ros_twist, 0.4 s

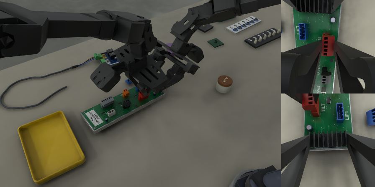R 355 46 26, -18 60 -78, 97 26 -3, 44. L 322 96 47, 6 -12 -99, -97 -24 -3, 14. Camera -86 276 506, 64 -27 -72, -38 -92 1

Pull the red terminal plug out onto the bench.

right_twist: {linear: {x: -0.001, y: 0.002, z: -0.001}, angular: {x: 0.00, y: -0.01, z: 0.01}}
right_gripper: {position: 0.034}
left_twist: {linear: {x: 0.008, y: -0.010, z: 0.062}, angular: {x: -0.15, y: -0.09, z: 0.01}}
left_gripper: {position: 0.004}
